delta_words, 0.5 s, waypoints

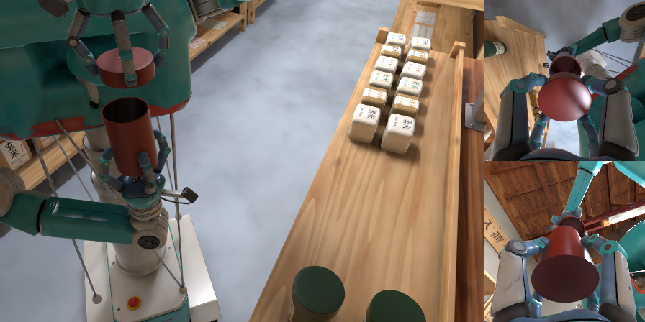R -165 376 438, 0 -100 1, -63 1 77, 60, tips 0 -39 123, 40 0 123, 0 35 122, -34 0 122. L -152 243 456, 0 100 0, -94 0 -34, 69, tips 0 42 123, 42 0 123, 0 -40 123, -41 0 123. Camera 599, 2 68 73, 100 -3 0

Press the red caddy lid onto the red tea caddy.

R right 0 close 15t500526491i462501484m503464483r533501485 L left 6 down 17 near 10 close 15t500473492i462497486m500539484r538497486
